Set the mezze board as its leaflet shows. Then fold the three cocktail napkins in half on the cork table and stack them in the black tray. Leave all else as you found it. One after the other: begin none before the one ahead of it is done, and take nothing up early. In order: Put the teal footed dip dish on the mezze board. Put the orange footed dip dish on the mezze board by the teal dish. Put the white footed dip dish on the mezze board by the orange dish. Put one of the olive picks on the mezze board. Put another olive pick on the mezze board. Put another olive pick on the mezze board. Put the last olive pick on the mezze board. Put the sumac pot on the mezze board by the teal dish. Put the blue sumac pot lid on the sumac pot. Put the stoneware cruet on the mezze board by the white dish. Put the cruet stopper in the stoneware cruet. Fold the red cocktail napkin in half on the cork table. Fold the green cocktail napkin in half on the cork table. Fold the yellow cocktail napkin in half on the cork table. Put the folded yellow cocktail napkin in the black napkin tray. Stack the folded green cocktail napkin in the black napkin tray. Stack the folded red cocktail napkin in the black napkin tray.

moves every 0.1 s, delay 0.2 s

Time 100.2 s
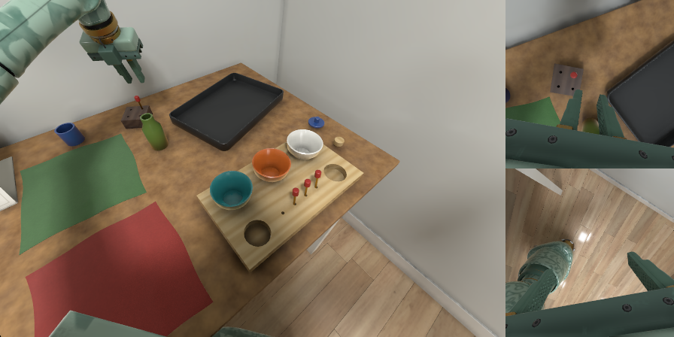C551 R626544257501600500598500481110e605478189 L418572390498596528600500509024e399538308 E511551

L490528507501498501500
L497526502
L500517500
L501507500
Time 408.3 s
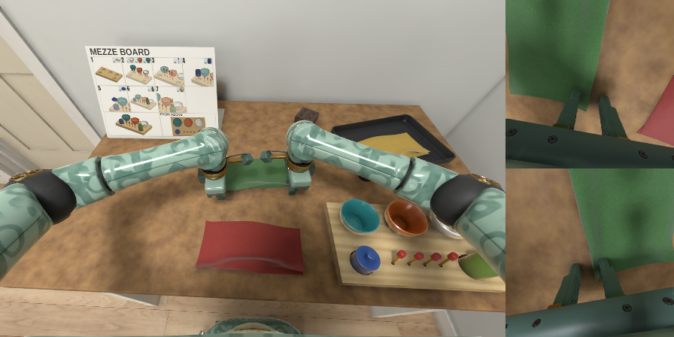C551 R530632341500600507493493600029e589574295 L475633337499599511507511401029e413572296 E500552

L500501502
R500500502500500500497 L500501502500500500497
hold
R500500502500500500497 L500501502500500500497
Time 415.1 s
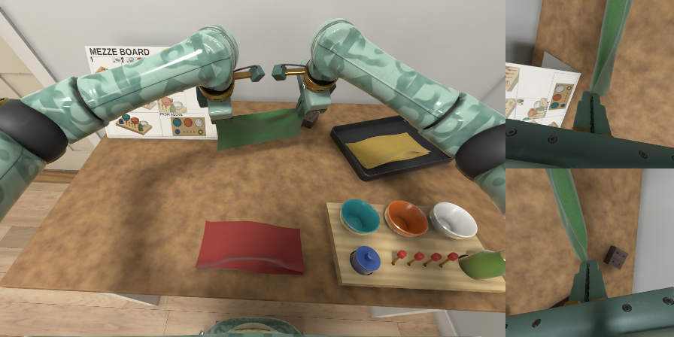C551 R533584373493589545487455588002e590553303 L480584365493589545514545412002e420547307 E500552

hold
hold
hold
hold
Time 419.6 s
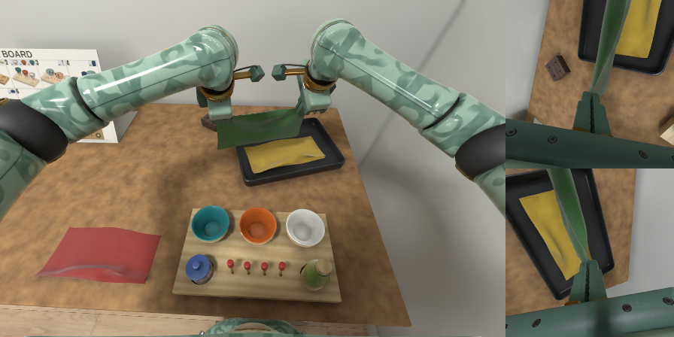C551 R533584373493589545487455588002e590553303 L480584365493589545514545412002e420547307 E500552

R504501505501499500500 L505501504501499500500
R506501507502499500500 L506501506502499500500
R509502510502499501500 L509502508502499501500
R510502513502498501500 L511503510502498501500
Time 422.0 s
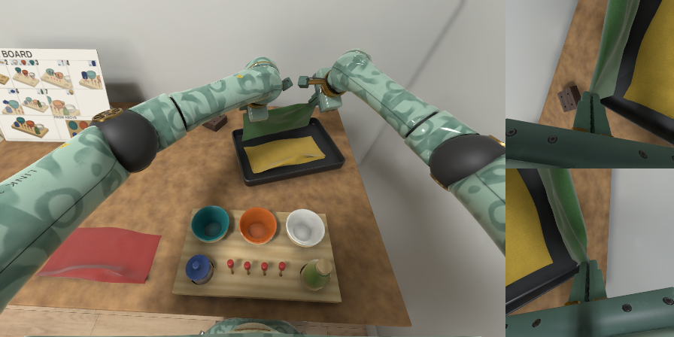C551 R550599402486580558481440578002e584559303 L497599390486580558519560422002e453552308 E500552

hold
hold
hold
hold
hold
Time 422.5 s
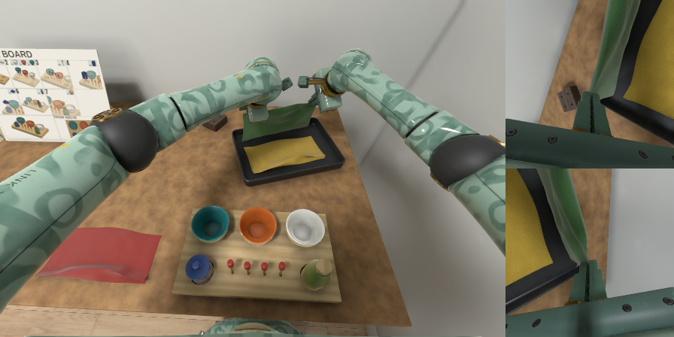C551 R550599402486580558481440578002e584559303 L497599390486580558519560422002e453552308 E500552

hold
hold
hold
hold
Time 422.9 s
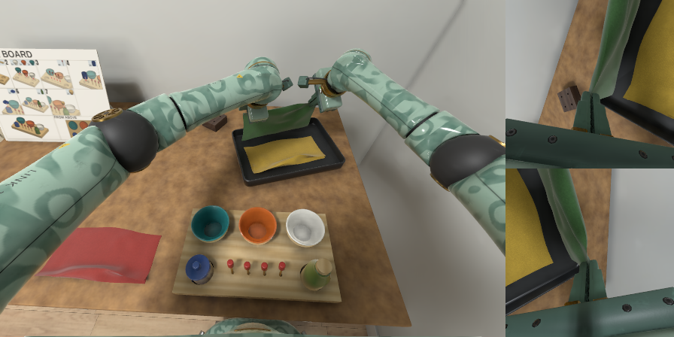C551 R550599402486580558481440578002e584559303 L497599390486580558519560422002e453552308 E500552

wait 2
R500500498 L501501498
R501502497 L501502497
R502505495 L501504495
R502507493499500500500 L501506493499500500500
R502509490 L503509490
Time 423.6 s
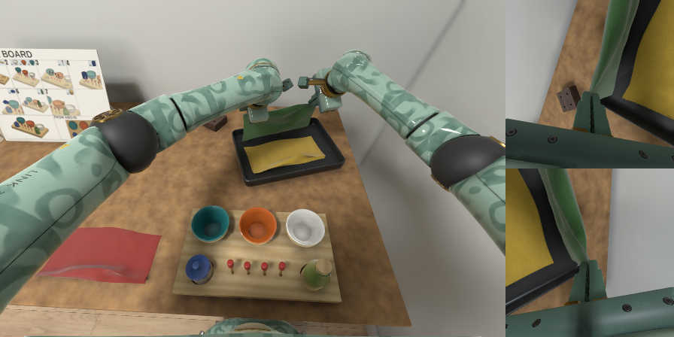C551 R550599402486580558481440578002e585560303 L497600389486580558519560422002e453552308 E500552

R503510488499500500500 L504510488499500500500
R504511486499500500500 L504511486499500500500
R504510484498500500500 L503510484498500500500
R503510483 L503510483
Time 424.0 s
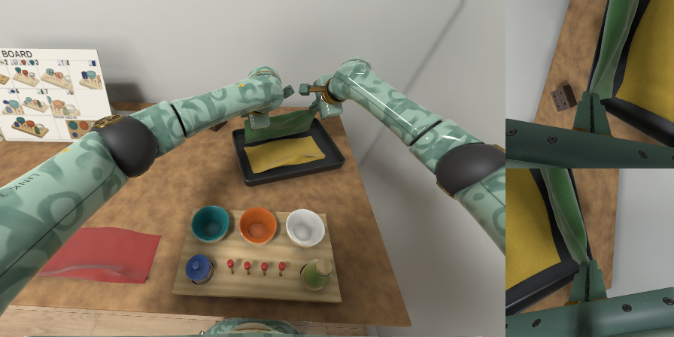C551 R551603398486581558481441578002e588562301 L498603386486581557519559422002e451555307 E500552

R503510483499500500500 L503510483498500499500
R504510483498500500500 L504510483498500499500
R504510484497500499500 L504510484498500499500
R504511484 L504511484498500500500
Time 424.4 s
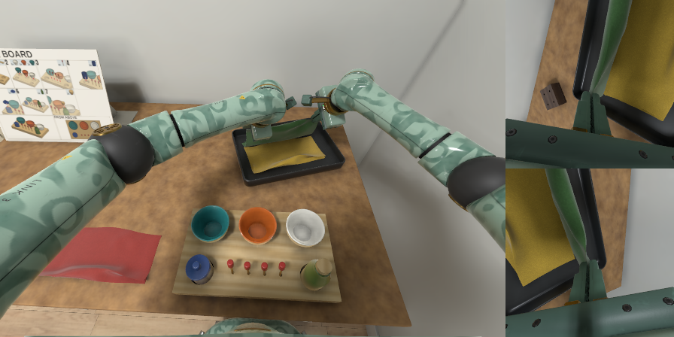C551 R553608392487582556481442580002e593566297 L500608379487582556519557420002e449558307 E500552

R503512484498500500500 L503511484498500500500
R504512485498500500500 L503512485497500499500e497504499
R503513485497500499500 L503513485
R503513486 L503513486498500500500
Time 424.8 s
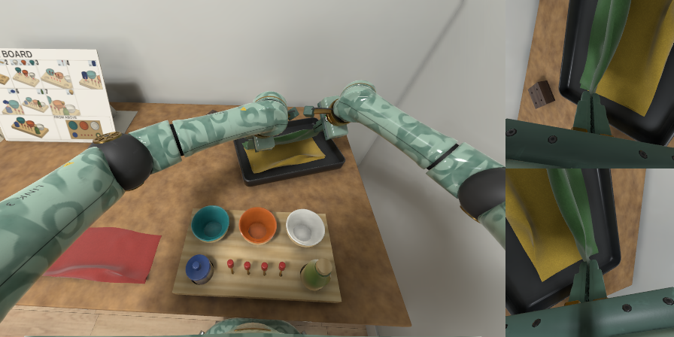C551 R554612385487584553481445581002e598568293 L501613373487584553519555419002e447562306 E500552

R503513486498499500500 L503514486498500500500
R503514486498499500500 L503513486498500500500
R503514487 L503514487
R502514488499500500500 L503513488499500499500
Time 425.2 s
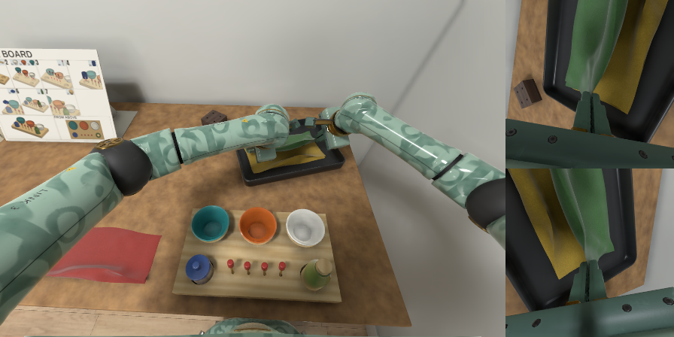C551 R556618379488585551480448583002e601571290 L503618367488585551520552417002e447564305 E500552

R502512489499500500500 L503512489
R502511490 L502510490499500500500
R502508492 L501508492
R501506494499500500500 L501506494
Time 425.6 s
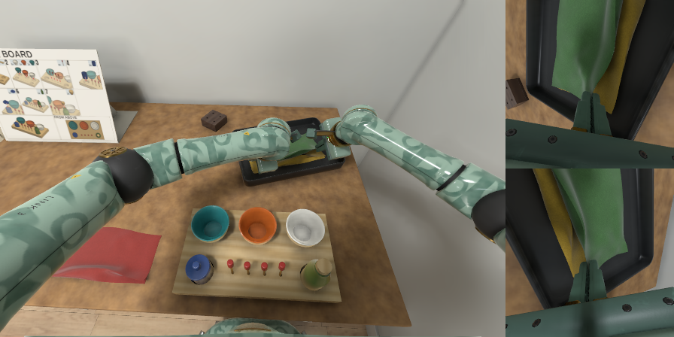C551 R557624374488586549480449584002e603573287 L504624362488586549520551416002e446568303 E500552

R501503496 L501504496
R500501498
L500500499
hold
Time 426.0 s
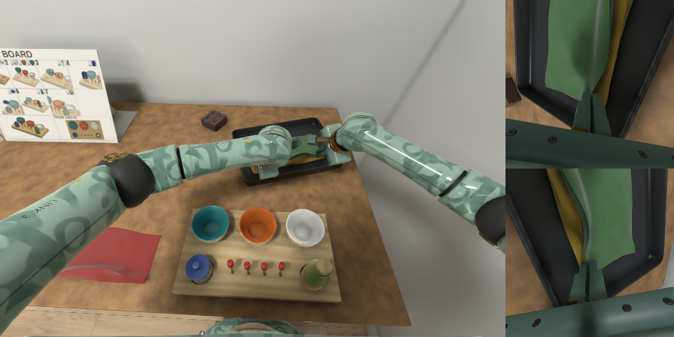C551 R557627372488587548480450584002e604574285 L505627359488586549520550416002e447569303 E500552

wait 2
R500499499500500500530 L500499499499500500530
R500498498499500499500 L500498498498500499500
R501497497497500499500 L500497497497500499500
R501497497495500499500 L500497497496500499500
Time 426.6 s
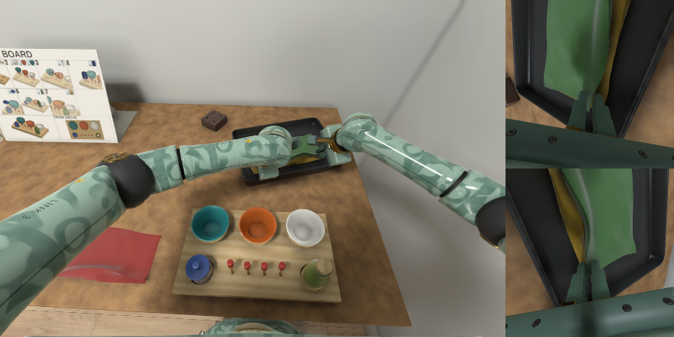C551 R558627372488587548480450585023e604574285 L505627359488587548520549415026e447569303 E500552

R501497496495500499500 L501497496495500499500
R501497496495500499500 L501497496495500499500
R500497497496500499500 L501498497496500499500
R500498498 L500498498
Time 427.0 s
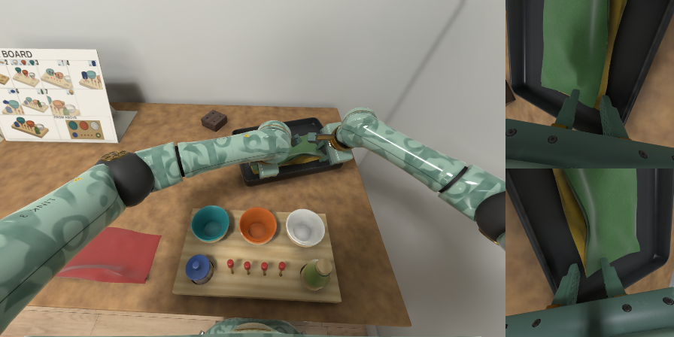C551 R558626370490590542479456587032e603573286 L505626358490590542521544412032e446569303 E500552

R500496498499500499500 L500496498498500499500
R501493497 L500492497
R500487496499500500500 L500487496
R500482496498500500500 L500482496499500500500
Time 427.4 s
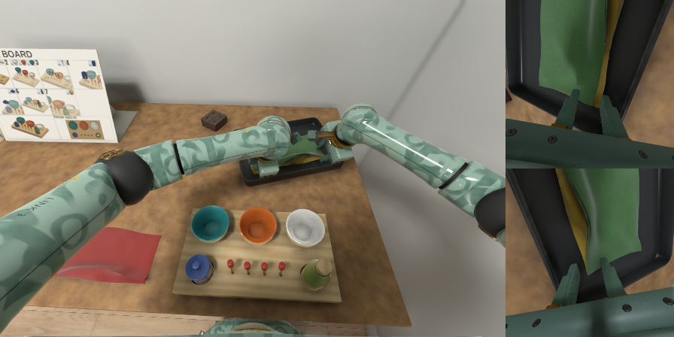C551 R558625369491591540479459589032e603572287 L505625357491592539521540411032e446568303 E500552

R499477495 L499478495498500500500
R499476495498500499500 L498476495498500500500
R498475495497500499500 L498475494498500500500
R497475494 L497475494498500500500
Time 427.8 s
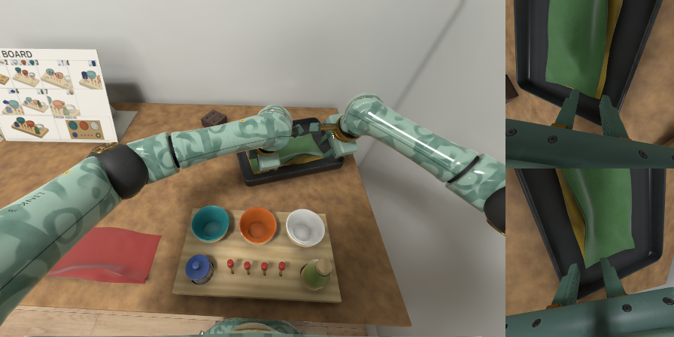C551 R558617367491592538478461590032e605569288 L505617355491592537521538410032e445565304 E500552

R497477495498500500500 L497477495497499499500
R498480495498501499500 L498480496
R498485497498500499500 L499485496498500500500
R499490498 L499490497
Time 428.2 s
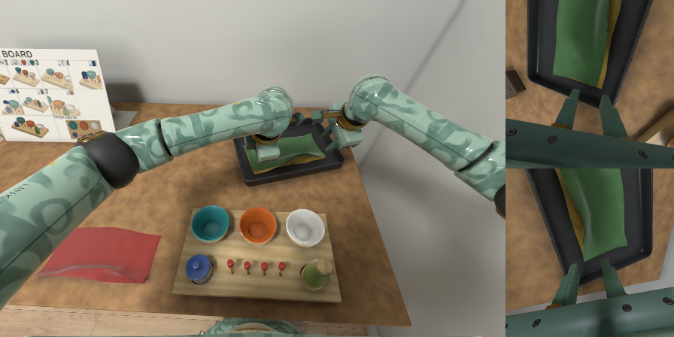C551 R557607366492593535478464591032e606564290 L504607353492594534522535409032e442561306 E500552

R499495499 L499495499
hold
hold
hold
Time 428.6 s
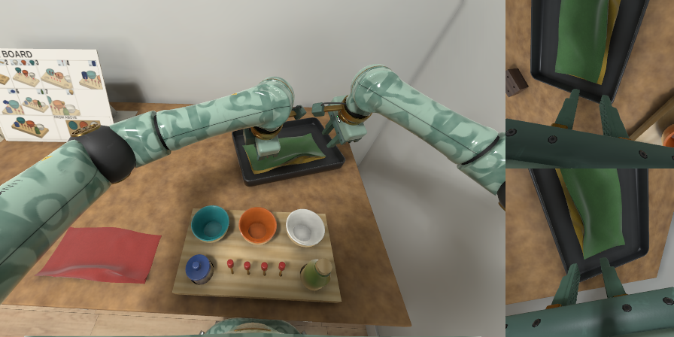C551 R556604365492594533478466591032e606561291 L503604352492594533522534409032e442558307 E500552

B499502500
B498506500
B496512500
B493519499
R499499499 B490526499
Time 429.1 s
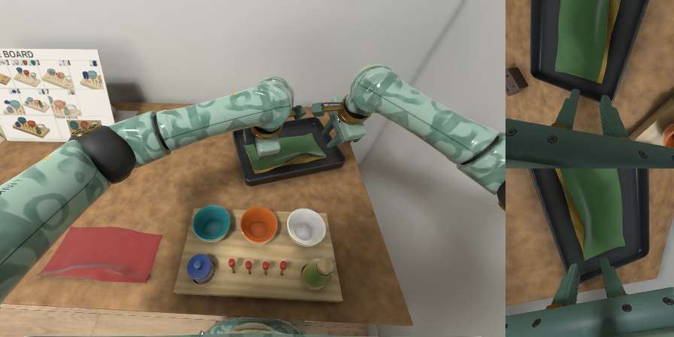C551 R556604365492594533478466591032e606561291 L503604352492594533522534409032e442558307 E500552

B488533499
B487538499
B485543499
B483547499
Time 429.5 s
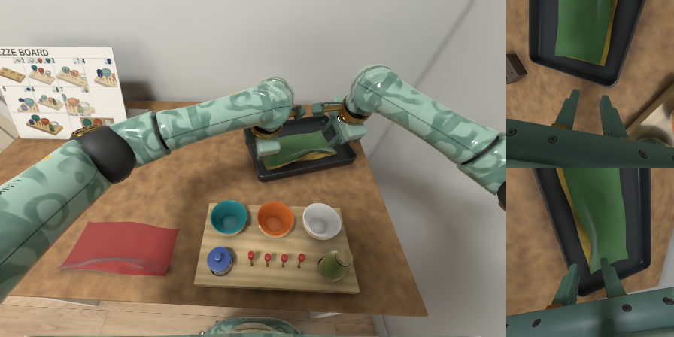C551 R556604365492594533478466591032e607562292 L503604352492594533522534409032e443558308 E500552

B481551499
B480554499
B480556499
B479558498
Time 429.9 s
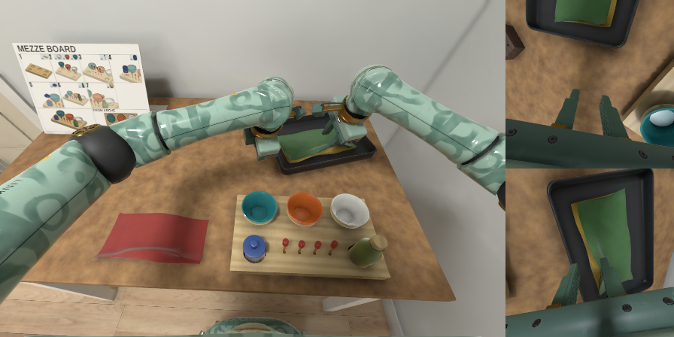C551 R556604365492594533478466591032e609562292 L503604352492594533522534409032e444558308 E500552

B479558498
B479558499
L500499499 B480557499
B480555499
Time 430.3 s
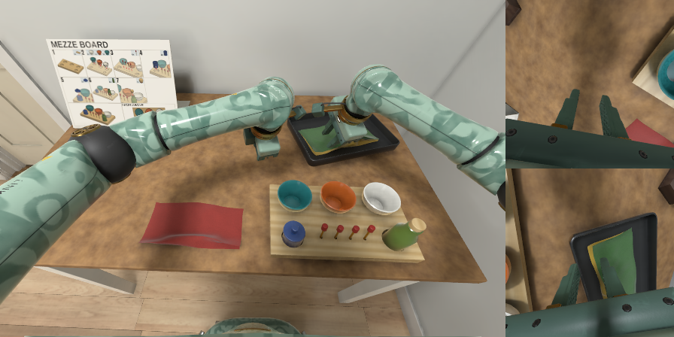C551 R556604365492594533478466591032e609562292 L504604352492594533522534409032e445558308 E500552

B481552498
B482549499
B484545499
B486540499
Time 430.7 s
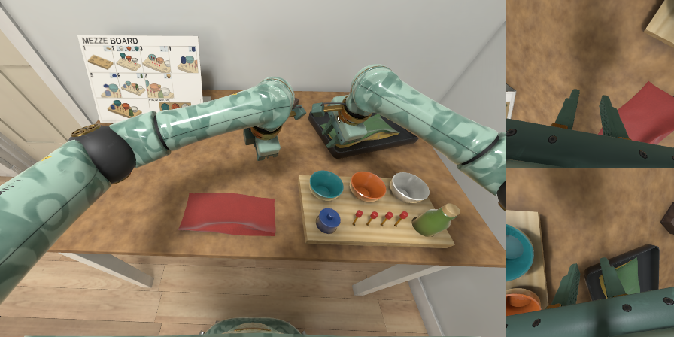C551 R556604365492594533478466591032e606562291 L504604352492594533522534409032e442558307 E500552

B488534499
B490528499
B492522500
B494516500
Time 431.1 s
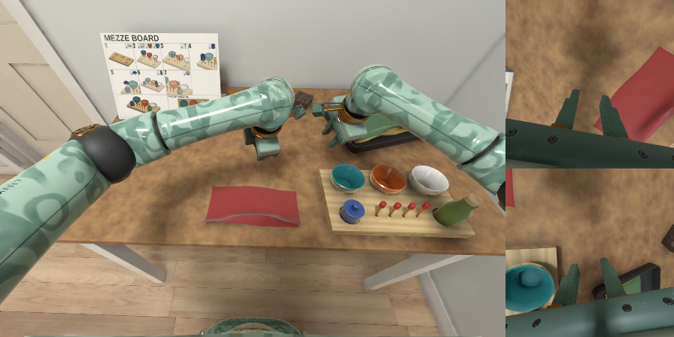C551 R557604365492594533478466591032e608562291 L504604352492594533522534409032e443558308 E500552

B497509500
hold
hold
hold
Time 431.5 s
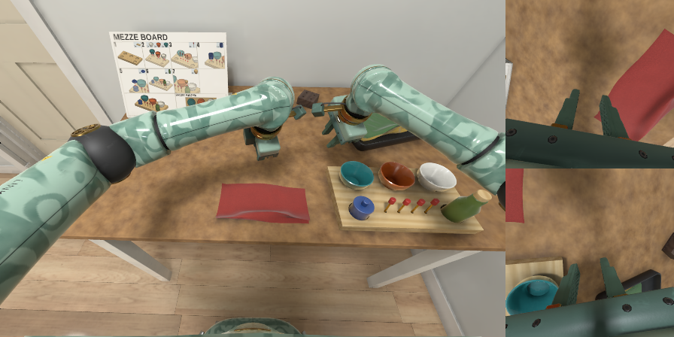C551 R557604365492594534478466591032e606562291 L504604352492594533522534409032e442558307 E500552

hold
hold
hold
hold
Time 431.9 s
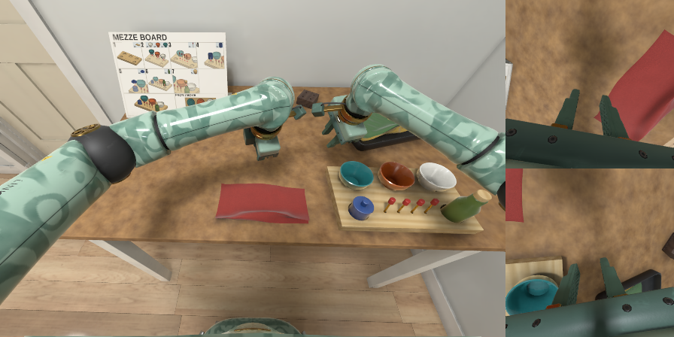C551 R556604365492594533478466591032e606562291 L504604352492594533522534409032e442558307 E500552

R498500496 L498500497
R496501492499501500500 L495501494499501500500
R493502486498502500500 L492503490498503500500
R490503481498503500500 L489504487497504500500
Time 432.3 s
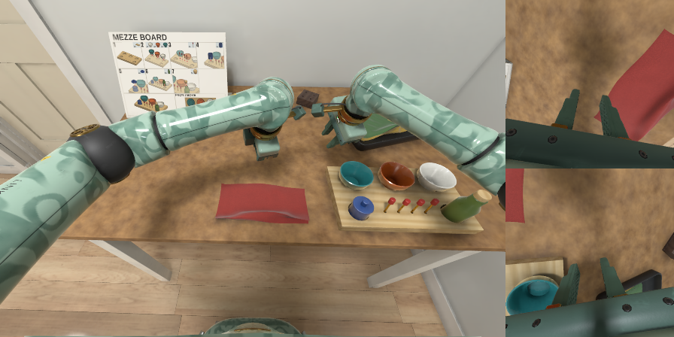C551 R556604364492594533478466591032e606562291 L503604352492594533522534409032e441558307 E500552

R487505474497504499500 L486505483497504499500
R485506470496505499500 L483506480496505499500
R483507468496505500500 L481507478495505500500
R483506468496505500500 L481508478495505500500
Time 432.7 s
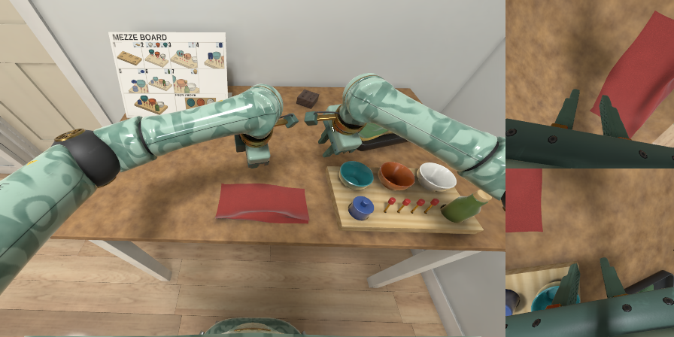C551 R551606355494595530482469594032e607562290 L498606346495595530517530406032e435560306 E500552

R483506467495505500500 L482508478495505500500
R483506467495505499500 L482507478495506499500
R483507468495505499500 L481507477495506499500
R483507468495505500500 L482508478495506500500
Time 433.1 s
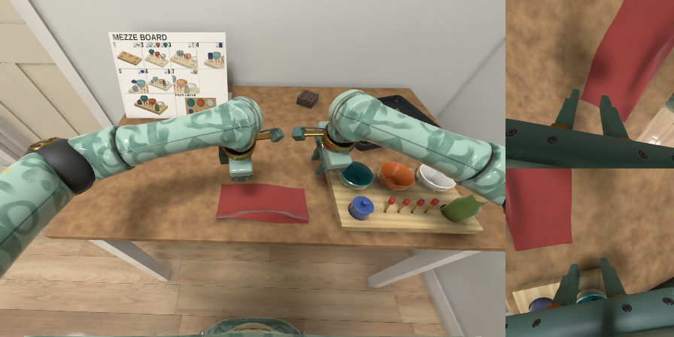C551 R544609342497597525490475596032e607563289 L490609337497597524509524403032e425562304 E500552

R484508468495506500500 L485511478495505500500
R485511468495506499500 L488514478496505500500
R487516470495505499500 L490517479496504500500
R490519473495504500500 L492518481496503500500
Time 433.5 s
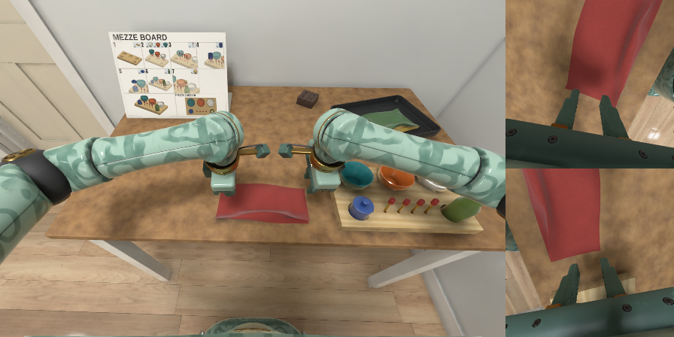C551 R537612329499598519498481598032e605563291 L484614327500599517501517401032e415565301 E500552

R493520477496503501500 L495517484496502500500
R495518482497502500500 L496515486497502500500
R497513487497501500500 L498511490
R498508492498501500500 L498507493499501500500
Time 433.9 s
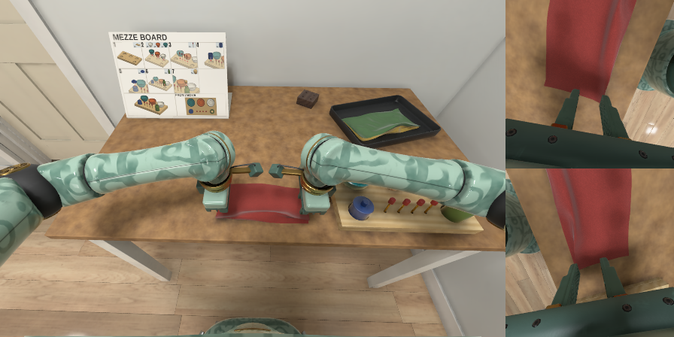C551 R533620318500599513503487599032e603567291 L481621320500599512497512401032e411569297 E500552

Le500505497
hold
hold
hold
